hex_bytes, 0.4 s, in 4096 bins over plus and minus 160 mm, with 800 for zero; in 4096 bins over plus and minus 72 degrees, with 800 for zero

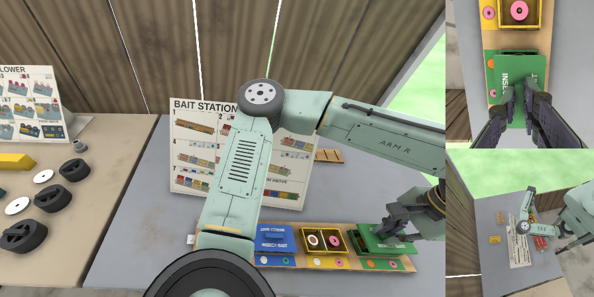R 393 440 143, 0 100 0, 3 0 100, 11. Base. Camera 523, 0 72 70, 100 0 0

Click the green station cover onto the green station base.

803804861800800800FEE800800800
